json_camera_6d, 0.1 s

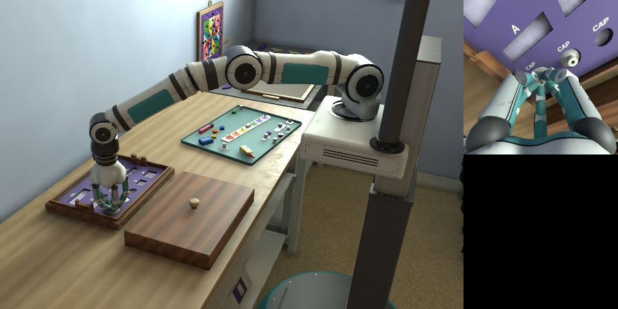R -354 148 1440, -3 87 49, 93 21 -31, 9, tips 0 -12 147, 14 -5 147, 8 11 147, -7 9 147, -11 -3 146. Base. Camera 866, 4 -88 -48
{"arm": {"position": [-0.354, 0.148, 1.440], "rotation": [0.375, -0.446, 0.813, 0.927, 0.206, -0.314], "gripper": 0.009, "thumb": [0.000, -0.012, 0.147], "index": [0.014, -0.005, 0.147], "middle": [0.008, 0.011, 0.147], "ring": [-0.007, 0.009, 0.147], "little": [-0.011, -0.003, 0.146]}, "base": [0.000, 0.000, 0.000]}

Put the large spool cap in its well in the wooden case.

{"arm": {"position": [-0.353, 0.152, 1.441], "rotation": [0.375, -0.446, 0.813, 0.927, 0.206, -0.314], "gripper": 0.000, "thumb": [0.001, -0.001, 0.140], "index": [-0.003, 0.002, 0.137], "middle": [-0.001, -0.006, 0.136], "ring": [0.004, -0.003, 0.138], "little": [0.001, 0.000, 0.139]}, "base": [0.000, 0.000, -0.001]}
